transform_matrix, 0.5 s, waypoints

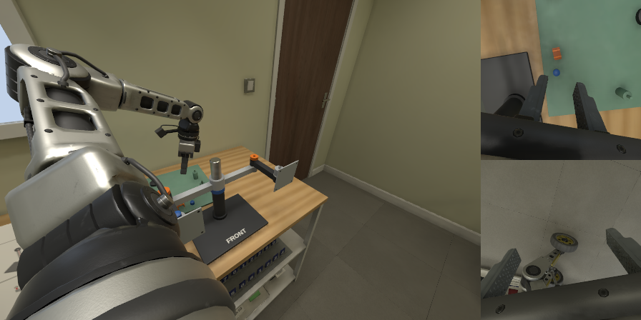R 100 -499 788, 0 0 -100, -87 -50 0, 110. L 208 606 973, -25 9 -96, 36 93 0, 34. Base. Head 55 30. Camera 92 74 1295, 50 71 -50, 82 -57 0
right matrix: 0.501 -0.866 -0.001 0.100 -0.866 -0.501 -0.002 -0.499 0.001 0.002 -1.000 0.788; gripper: 0.110
left matrix: -0.900 0.360 -0.245 0.208 0.347 0.933 0.094 0.606 0.263 0.000 -0.965 0.973; gripper: 0.034
base: 0.000 0.000 0.000
head: 0.960 0.522

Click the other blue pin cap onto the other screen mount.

right matrix: 0.501 -0.866 -0.001 0.101 -0.866 -0.501 -0.002 -0.499 0.001 0.002 -1.000 0.788
left matrix: -0.869 0.433 -0.239 0.210 0.418 0.901 0.111 0.605 0.263 -0.004 -0.965 0.805
